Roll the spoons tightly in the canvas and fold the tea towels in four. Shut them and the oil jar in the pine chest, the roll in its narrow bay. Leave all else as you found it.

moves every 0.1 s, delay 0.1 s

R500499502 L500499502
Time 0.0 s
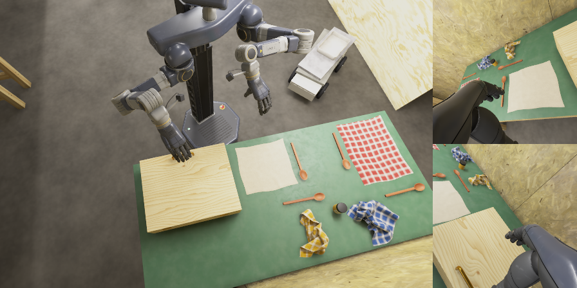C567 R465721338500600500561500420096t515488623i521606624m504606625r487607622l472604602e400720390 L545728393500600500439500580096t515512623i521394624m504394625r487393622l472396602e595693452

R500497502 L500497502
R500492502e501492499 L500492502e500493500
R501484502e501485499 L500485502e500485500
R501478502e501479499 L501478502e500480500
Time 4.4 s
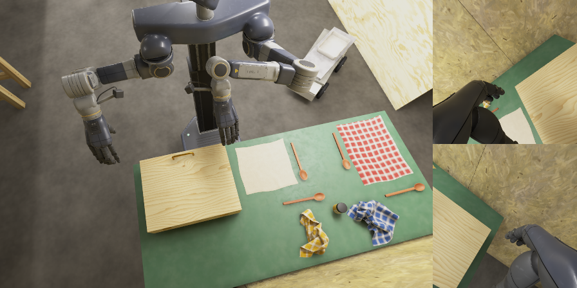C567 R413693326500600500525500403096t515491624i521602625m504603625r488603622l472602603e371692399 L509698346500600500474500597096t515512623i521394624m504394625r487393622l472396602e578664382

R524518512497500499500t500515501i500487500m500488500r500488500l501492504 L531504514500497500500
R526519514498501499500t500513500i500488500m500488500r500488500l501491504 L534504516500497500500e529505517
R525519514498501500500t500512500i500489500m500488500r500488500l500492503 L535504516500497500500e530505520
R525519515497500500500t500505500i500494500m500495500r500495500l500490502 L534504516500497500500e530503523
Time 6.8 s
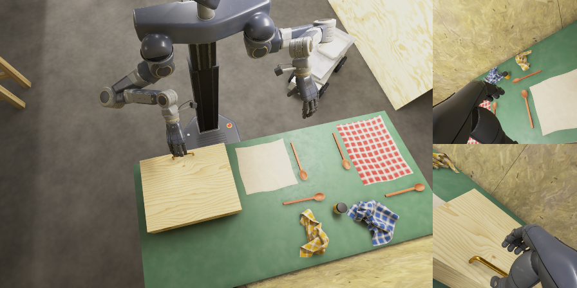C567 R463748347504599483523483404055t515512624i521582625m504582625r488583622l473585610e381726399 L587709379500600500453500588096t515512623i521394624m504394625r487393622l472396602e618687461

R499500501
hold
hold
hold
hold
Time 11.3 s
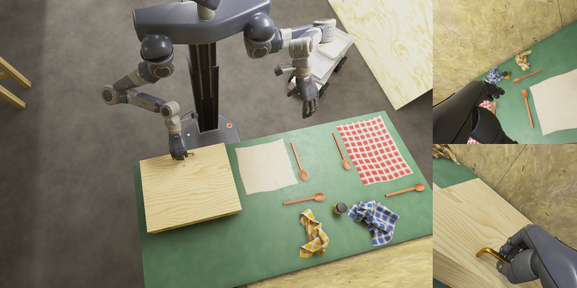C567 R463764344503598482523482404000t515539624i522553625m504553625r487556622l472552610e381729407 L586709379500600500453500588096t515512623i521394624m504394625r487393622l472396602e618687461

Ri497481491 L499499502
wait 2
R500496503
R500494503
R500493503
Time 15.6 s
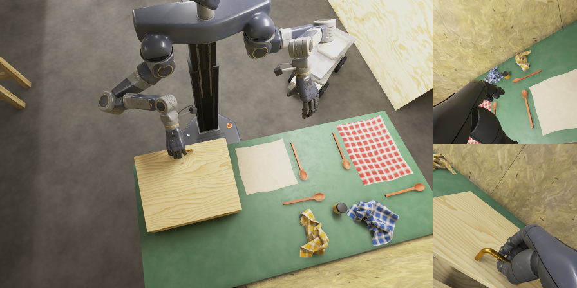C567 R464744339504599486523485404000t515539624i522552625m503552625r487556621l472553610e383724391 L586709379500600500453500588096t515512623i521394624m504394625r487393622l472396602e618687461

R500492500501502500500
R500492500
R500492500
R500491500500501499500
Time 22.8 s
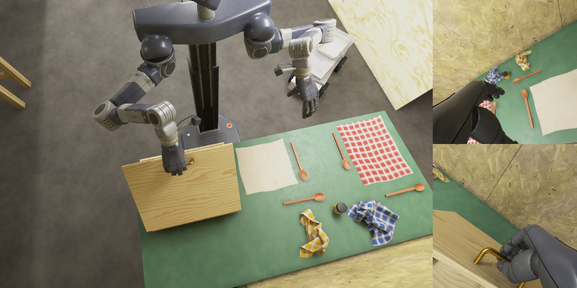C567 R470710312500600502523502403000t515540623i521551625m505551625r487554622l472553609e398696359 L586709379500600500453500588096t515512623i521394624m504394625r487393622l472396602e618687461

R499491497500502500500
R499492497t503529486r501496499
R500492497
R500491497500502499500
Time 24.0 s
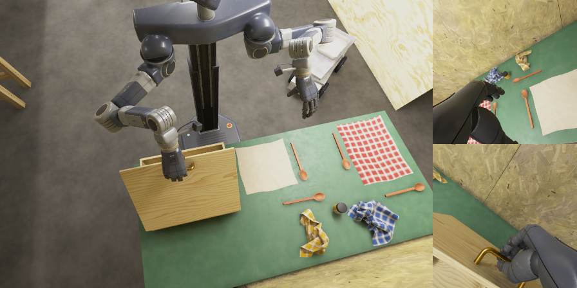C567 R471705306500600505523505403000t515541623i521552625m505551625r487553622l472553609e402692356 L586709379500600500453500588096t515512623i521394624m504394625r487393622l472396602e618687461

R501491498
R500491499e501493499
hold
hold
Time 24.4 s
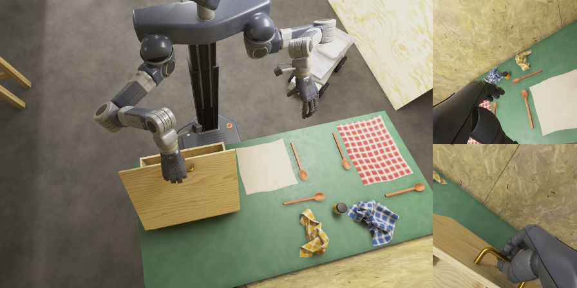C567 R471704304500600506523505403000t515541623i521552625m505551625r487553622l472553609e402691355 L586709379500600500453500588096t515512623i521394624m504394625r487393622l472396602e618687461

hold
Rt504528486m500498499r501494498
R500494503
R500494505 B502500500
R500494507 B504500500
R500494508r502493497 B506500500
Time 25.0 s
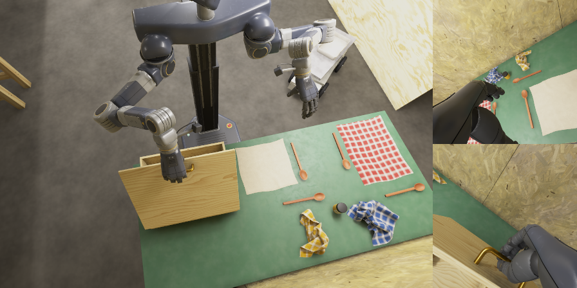C567 R471704305500600505523505403000t515541623i521552625m505551625r487552622l472553609e402691355 L586709379500600500453500588096t515512623i521394624m504394625r487393622l472396602e618687461

R499495508 B507500499
R499495510 B508500499
R499495512 B510500499
R498495513500501500500 B511500499
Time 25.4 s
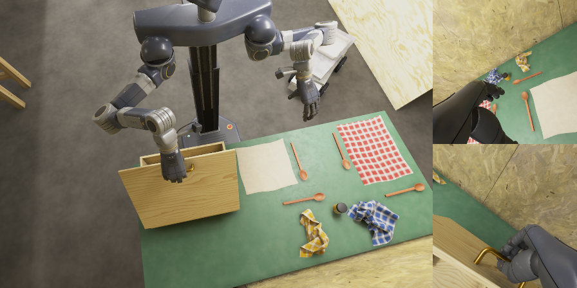C567 R471704305500600505523505403000t515541623i521552625m505551625r488552622l472552609e402691352 L587709375500600500453500588096t515512623i521394624m504394625r487393622l472396602e619687457

R498495514 B512500499
R498495515 B513500499
R498495517 B515500499
R498495517 B515500499
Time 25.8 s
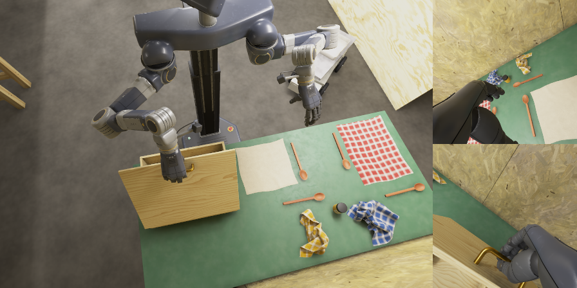C567 R471704305500600506523505403000t515541623i521552625m505551625r488552622l472552609e401692350 L588709370500600500453500588096t515512623i521394624m504394625r487393622l472396602e620687452

R498495517e495498503 B516500499
R498496518 B516500499
R498496519500500500500 B516500499
R498496518 B516500499
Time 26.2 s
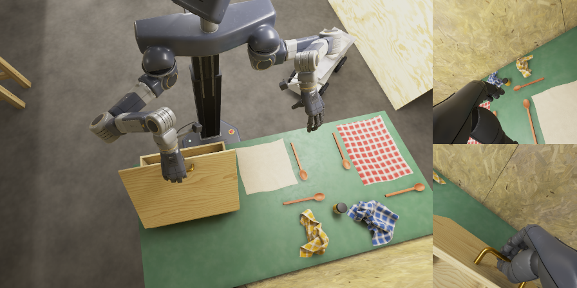C567 R471704305500600505523505403000t515541623i521552625m505551625r488552622l472552609e400692344 L590709362500600500453500588096t515512623i521394624m504394625r487393622l472396602e622687443

R498496519 B517500499
R498495518 B516500499
R499495517 B515500499
R498496517e496497503 B515500499
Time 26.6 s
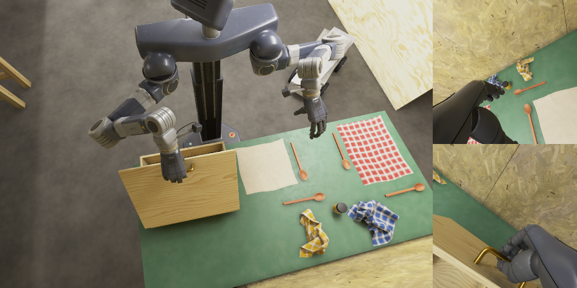C567 R471704304500600506523505403000t515541623i521552625m505550625r488552622l472552609e400693340 L591709355500600500454500589096t515512623i521394624m504394625r487393622l472396602e624687438

R498496517e496497503 B515499499
R499496515i498482492m500499500l504493497 B514499499
R499496514 B512500499
R498496513 B511500499
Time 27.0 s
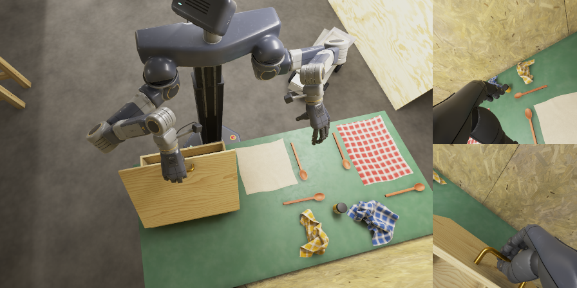C567 R471704304500600506523505403000t515541623i521552625m505551625r488552622l472552609e399693334 L592709348500600500454500589096t515512623i521394624m504394625r487393622l472396602e625687430

R499496512 B510500499
R499497511 B508500500
R499497509 B507500500
R499496508 B506500500
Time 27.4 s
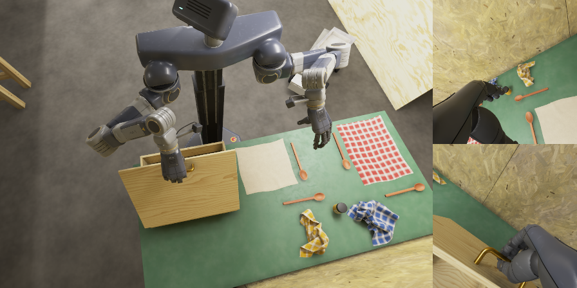C567 R471704305500600506523505403000t515541623i520552625m505551625r488552622l471552609e400693331 L593709345500600500454500589096t515512623i521394624m504394625r487393622l472396602e626687426

R500496506 B504500499
R500496503499501500500
R500497503
hold
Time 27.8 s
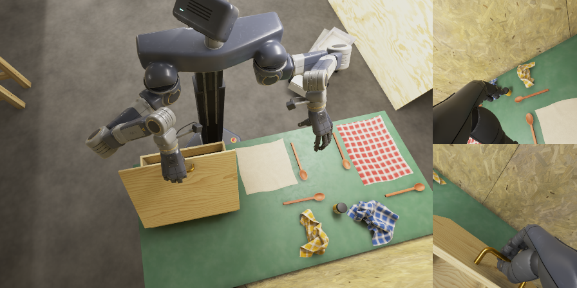C567 R471704304500600505523505403000t515541623i520552625m505551625r488552622l472552609e399693331 L593709344500600500454500589096t515512623i521394624m504394625r487393622l472396602e627687425

hold
hold
R500497502500500500500
R500497502 L500498502
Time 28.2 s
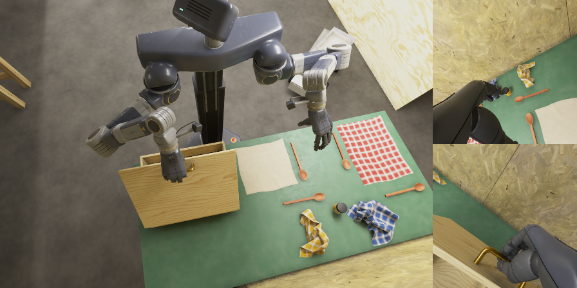C567 R471704305500600505524505403000t515541623i520552625m505551625r488552622l472552609e399694331 L593709344500600500454500589096t515512623i521394624m504394625r487393622l472396602e627687425

Re500497500 L500494502e500495499
Re499495501 L500490502e501489498
R500498502e498495503 L500486502e500486499
Re498494504 L500484502e500484499
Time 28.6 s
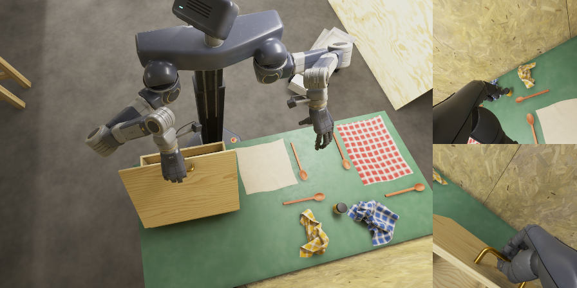C567 R471704305500600505524505403000t515541623i520552625m505551625r488552622l472552609e399693332 L593705344500600500454500589096t515512623i521394624m504394625r487393622l472396602e627683425

Rt504527487i499482492r500493496l505494497e498494504 L500482503e500482499
Re498494505 L500481502e500482498
Re498493505 L500481502e500481498
R500497502e498493505 L500483501e500482499
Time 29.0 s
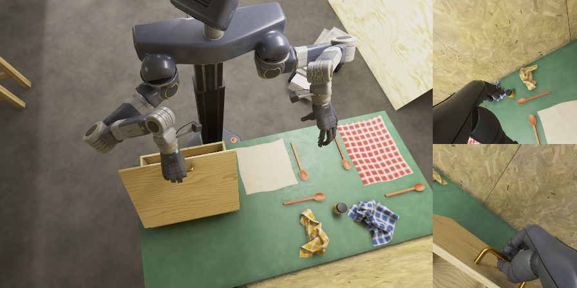C567 R471704305500600505524505403000t515540623i520552626m505550625r487551622l472551608e397691334 L593697344500600500454500589096t515512623i521394624m504394625r487393622l472396602e627675425

Rr502493496l504496498e499493504 L500485502e500485499
Re499494503 L500487502e500488499
R500496502e500495501 L500491502e500491499
Ri499482491l502496498 L500495502
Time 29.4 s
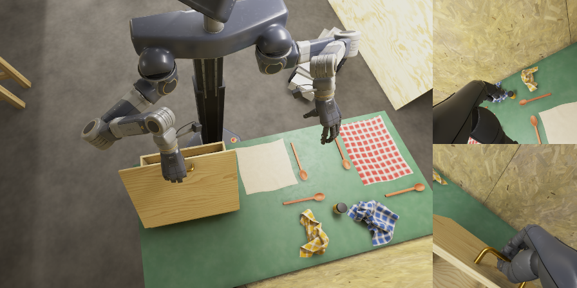C567 R471704305500600505524505403000t515541623i520552626m505551625r487552622l473552608e397689336 L593692344500600500454500589096t515512623i521394624m504394625r487393622l472396602e627670425

hold
hold
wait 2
R500496500l501496499
R501495498500501500500e501493497
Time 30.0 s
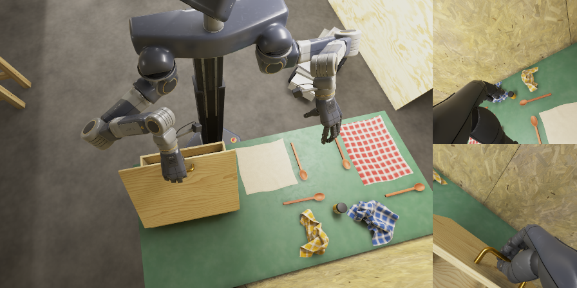C567 R471704304500600505524505403000t515541623i521552625m505551625r488552622l473552608e397689336 L593691344500600500454500589096t515512623i521394624m504394625r487393622l472396602e627669425

R502495497501501501500e499489496
R502495497e499488496
R502495496501501500500e500489496
R502495496501501501500e499491496
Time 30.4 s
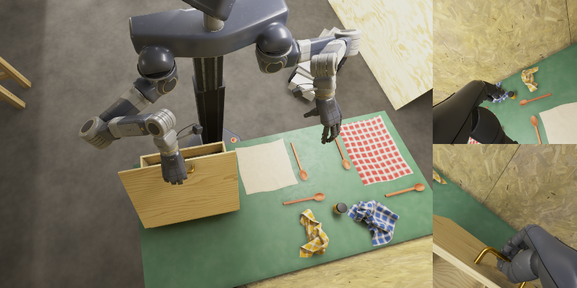C567 R472703302499600507524507403000t515541623i521551625m505550625r488551622l473552608e396685335 L593691344500600500454500589096t515512623i521394624m504394625r487393622l472396602e627669425

R502496496e500492496
R502496496501501500500e502494496
R502496497501501500500t505527487i498484492m500493495l501495498
R502496496501501500500
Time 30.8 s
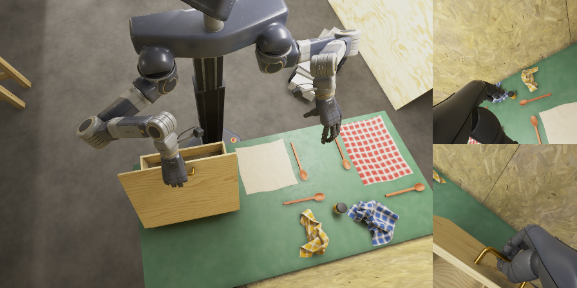C567 R472702300498600509523509403000t515541623i521551625m505550625r488551621l472552608e397682334 L593691344500600500454500589096t515512623i521394624m504394625r487393622l472396602e627669425

R502496496i498484492m500495496
R502496496501501501500
R502496497m500497498
R502496497501502500500
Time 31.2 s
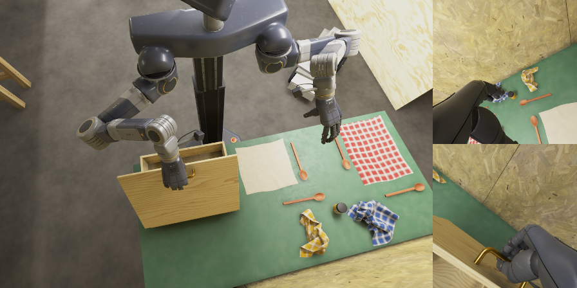C567 R473701298497599510524511403000t516540623i520550624m505548623r488550621l472551608e398681332 L593691344500600500454500589096t515512623i521394624m504394625r487393622l472396602e627669425

R502496496t504527487i499486494
R502496496501501500500
R502496496
R503496496501501500500i496483491
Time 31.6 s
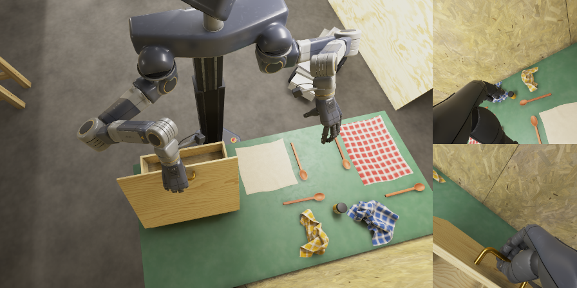C567 R473701296497599512524512404000t516540623i524550625m504548623r488550621l472551608e399680332 L593691344500600500454500589096t515512623i521394624m504394625r487393622l472396602e627669425

R503496496501502500500
R503496496501502500500
R502496496501501500500i499486493
R502496497501501500500
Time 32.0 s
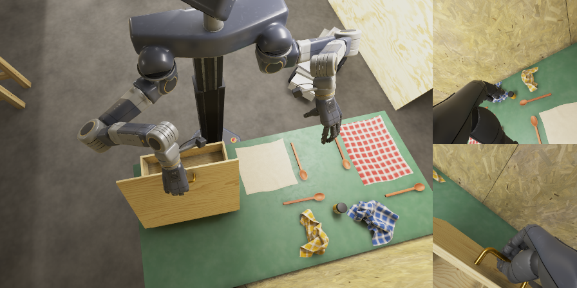C567 R474700293496599514523514404000t515540623i520550624m504548623r488550621l471551608e401679330 L593691344500600500454500589096t515512623i521394624m504394625r487393622l472396602e627669425

R501496497t505528487i500487495r501495497
R501496496501502500500i503488495
R501496496
R502496496501502500500i502485494
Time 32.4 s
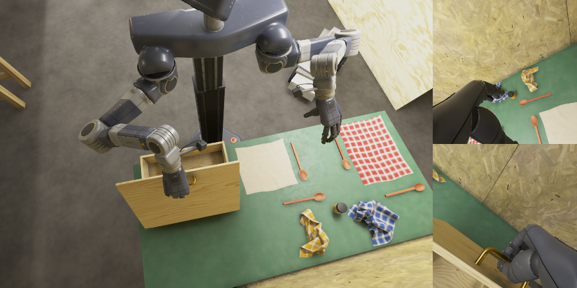C567 R474699291496599516523516404000t515540623i520550625m504548623r488550621l471551608e402679328 L593691344500600500454500589096t515512623i521394624m504394625r487393622l472396602e627669425

R503496496501501500500t504529486i497483492m500497499
R503496496
R503496496501501500500
R502496496
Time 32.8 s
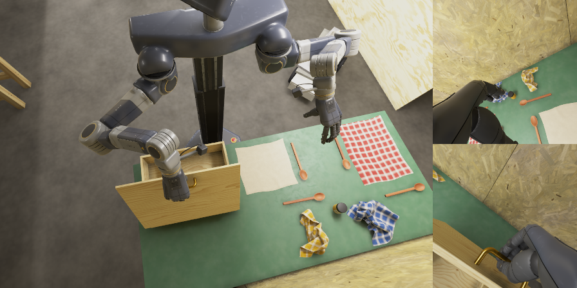C567 R475699288496598517523518404000t515540624i522550625m504548624r488550621l471551608e404678327 L593691344500600500454500589096t515512623i521394624m504394625r487393622l472396602e627669425

R502496496
R503496496501501501500
R503496496e503494496
R503496496e503493497
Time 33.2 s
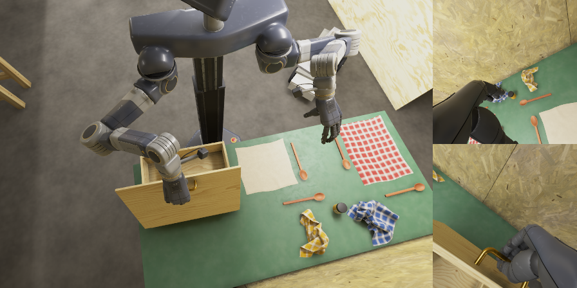C567 R475698286495598519523520405000t515540624i522550625m504548624r488550621l471551608e405677326 L593691344500600500454500589096t515512623i521394624m504394625r487393622l472396602e627669425

R502495497501501500500
R503496497
R503495496
R503495496501501500500
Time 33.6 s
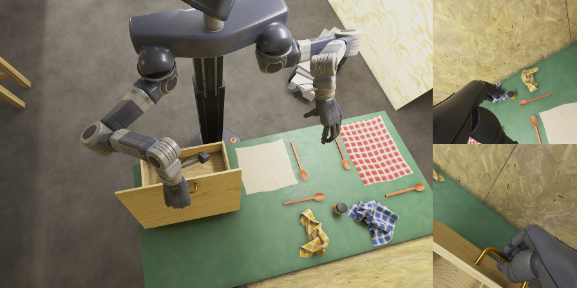C567 R476698283495598521523521405000t515540624i522550625m504548624r488550621l471551608e406675325 L593691344500600500454500589096t515512623i521394624m504394625r487393622l472396602e627669425

R503495496
R503495497
R503495497500501501500
R503495497501501501500
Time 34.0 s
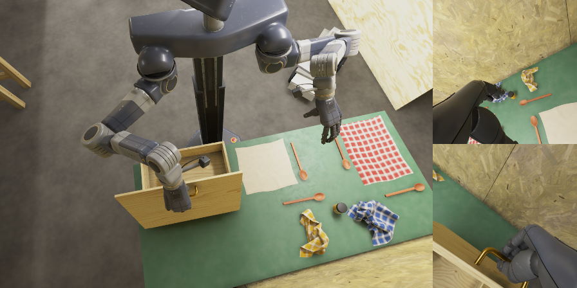C567 R476698281495597522523523405000t515540624i522550625m504548624r488550621l471551608e407675324 L593691344500600500454500589096t515512623i521394624m504394625r487393622l472396602e626669425

R503495496
R503495496500501500500
R503495496501501500500
R503494496
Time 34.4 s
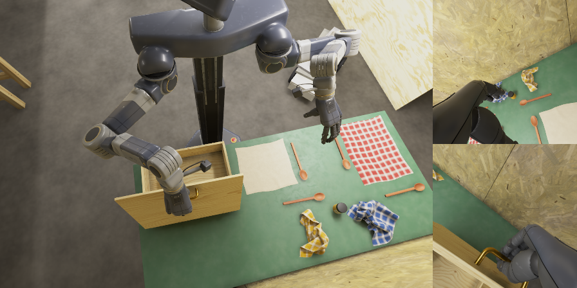C567 R477697279494597524523525406000t515540624i522550625m504548624r488550621l471551608e409674323 L593691344500600500454500589096t515512623i521394624m504394625r487393622l472396602e627669425

R503494496500501501500t505529486i498482491r500496498l503495498
R503494496500501501500
R502494496
R502494496500502500500i499483492r501495497
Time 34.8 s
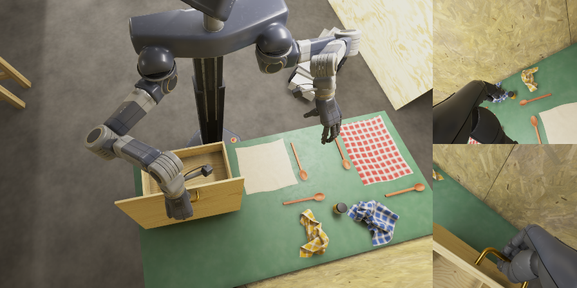C567 R478697276493596526523527406000t515540623i520550625m504548624r487551621l471551608e411673321 L593691344500600500454500589096t515512623i521394624m504394625r487393622l472396602e627669425

R502494496501502500500
R502494496
R502494496500501501500i497481490
R502493496500501501500
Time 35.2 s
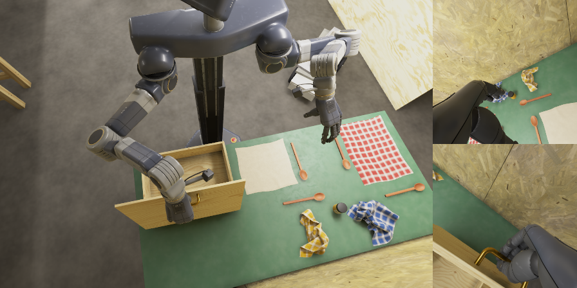C567 R478697274494596528522529407000t516540624i523550625m504548624r487551621l472551608e414672320 L593691344500600500454500589096t515512623i521394624m504394625r487393622l472396602e626669425

R502493496501501500500
R502494496501501500500t504529486i498482491
R502495496
R502495496500502501500
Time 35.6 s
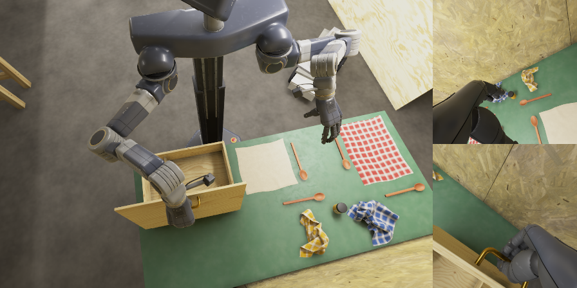C567 R479696271493595530523531408000t515540623i521550625m504548624r487551621l471551608e416671319 L593691344500600500454500589096t515512623i521394624m504394625r487393622l472396602e626669425

R502495496501502501500
R502495496
R501495495500501500500
R502495495500501500500
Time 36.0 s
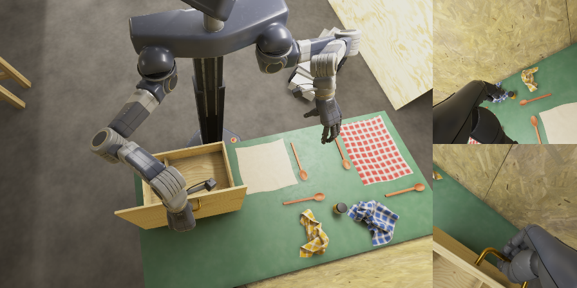C567 R479696269492595531522532408000t515540623i521550625m504548624r487551621l471552608e417671318 L593691344500600500454500589096t515512623i521394624m504394625r487393622l472396602e626669425

R502495496
R501495496501501501500
R501495496e507491497
R502495496501502500500
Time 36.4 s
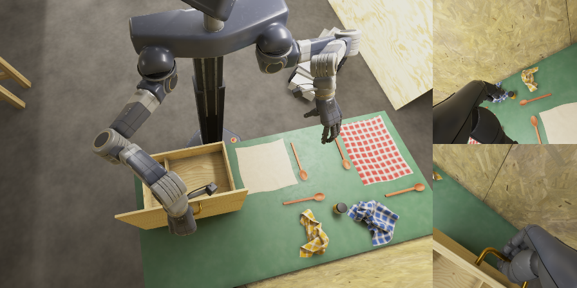C567 R480696266492594533522534409000t515541623i521550625m504548624r487551621l471552608e420669317 L593691344500600500454500589096t515512623i521394624m504394625r487393622l472396602e626669425

R502494496
R502494495500501501500
R501495495500501501500
R501496496501502500500
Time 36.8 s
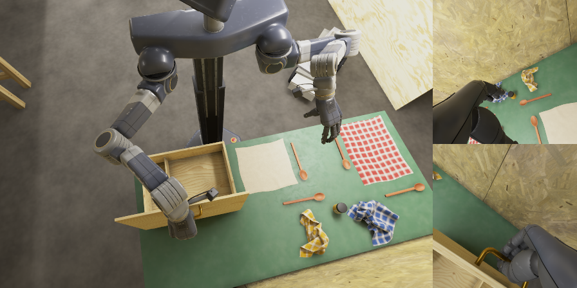C567 R481696264491593534522536409000t515541623i521550625m504548624r487551621l471552608e422668316 L593691344500600500454500589096t515512623i521394624m504394625r487393622l472396602e627669425

R502496496501502500500
R502495495
R501495495500501501500
R501495496
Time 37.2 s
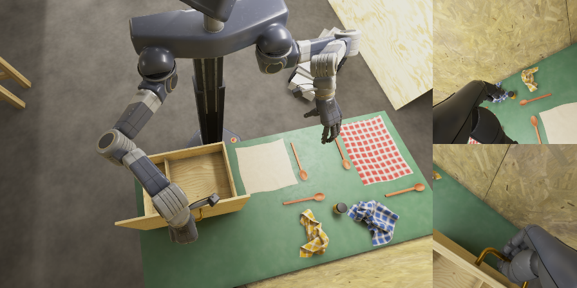C567 R481697262492593536522537410000t515540623i521550625m504548624r487551621l471552608e424668315 L593691344500600500454500589096t515512623i521394624m504394625r487393622l472396602e626669425

R502495496500501500500
R502495495
R502496495501502501500
R502496495
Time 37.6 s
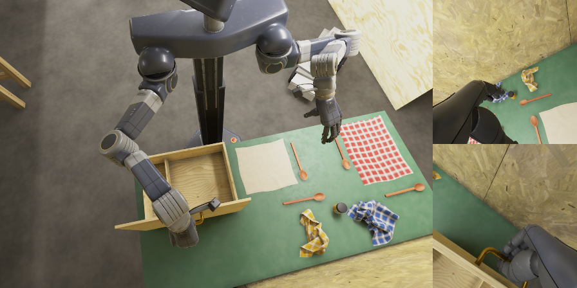C567 R482697259491592537522538410000t515541623i521550625m504548624r487551621l471552608e426667314 L593691344500600500454500589096t515512623i521394624m504394625r487393622l472396602e626669425

R502495496
R501495496500501500500
R501495496
R501496496
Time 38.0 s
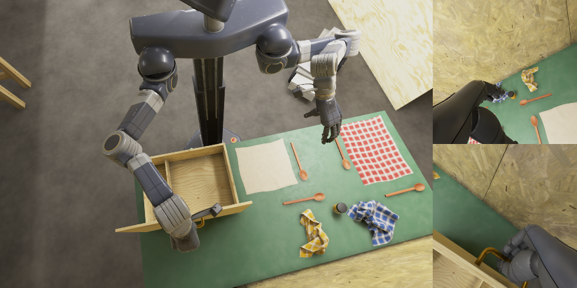C567 R482697257491592539522540411000t515541623i521550625m504548624r487551621l471552608e429667313 L593691344500600500454500589096t515512623i521394624m504394625r487393622l472396602e626669425

R501496497500501501500
hold
hold
hold
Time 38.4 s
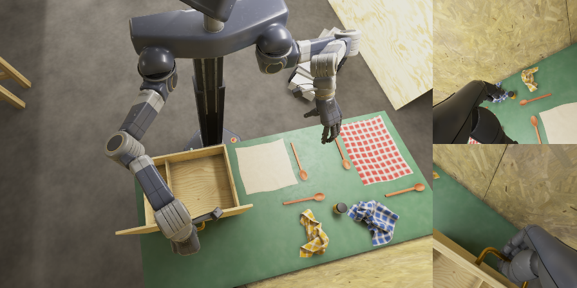C567 R483698255490591540522541411000t515541623i521550625m504548624r487551621l471552608e431666313 L593691344500600500454500589096t515512623i521394624m504394625r487393622l472396602e626669425

hold
R500495501
R500496499
R501497498
R501497497
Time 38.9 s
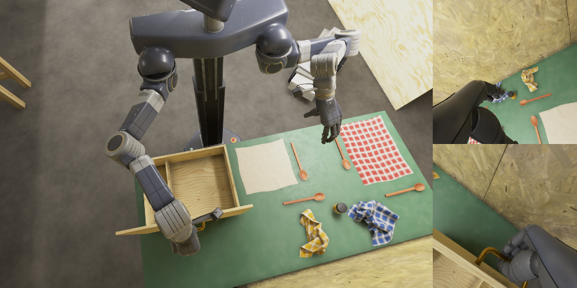C567 R483698255490591540522541411000t515541623i521550625m504548624r487551621l471552608e432666313 L593691344500600500454500589096t515512623i521394624m504394625r487393622l472396602e626669425

R502497497
R502497497500502500500
R501498497
R501498497
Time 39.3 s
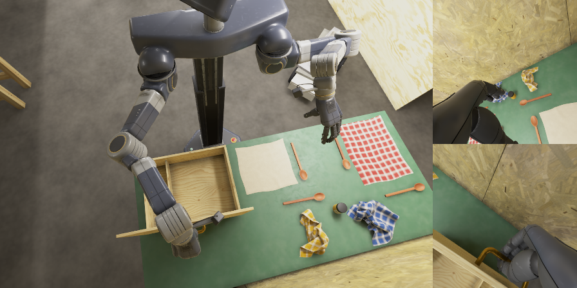C567 R483698253491591540521541411000t515541623i521550625m504548624r487551621l471552608e433666312 L593691344500600500454500589096t515512623i521394624m504394625r487393622l472396602e626669425

R502499497500501501500
R502499497
R502500497
R500496502500500500500
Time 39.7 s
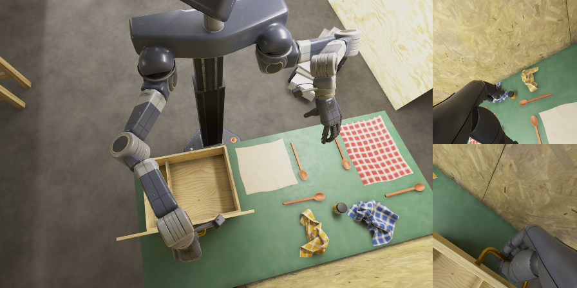C567 R484699251490591541521542412000t515541623i521550625m504548624r487551621l471552608e436666312 L593691344500600500454500589096t515512623i521394624m504394625r487393622l472396602e627669425

R499495505500501500500
R500496504
hold
hold
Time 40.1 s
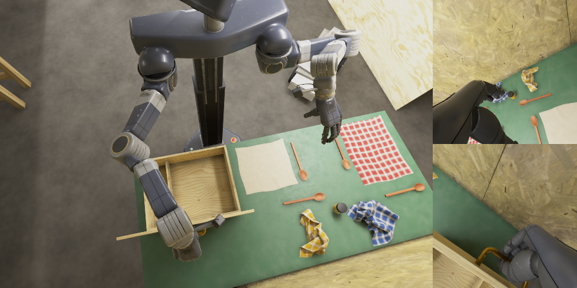C567 R483699252490591541521542412000t515541623i521550625m504548624r487550621l471551608e436666312 L593691344500600500454500589096t515512623i521394624m504394625r487393622l472396602e627669425

hold
R501498501
hold
R501499501
R501500501500502500500t504528487r501496498
R501501501t506528487m501495497l506494497
R501502500
R501503500
